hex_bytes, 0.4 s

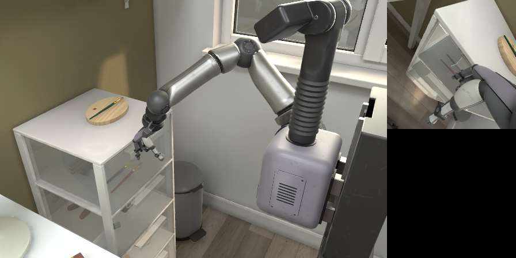R -134 621 859, 26 96 -14, -84 29 47, 59, tips 13 -11 103, 12 85 105, 5 36 62, -8 33 56. Camera 802, 1 51 86, 100 -1 0

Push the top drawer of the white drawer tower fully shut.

7FE7FF7F77F18017FB3B180080080080B82C7E7800800800800800800
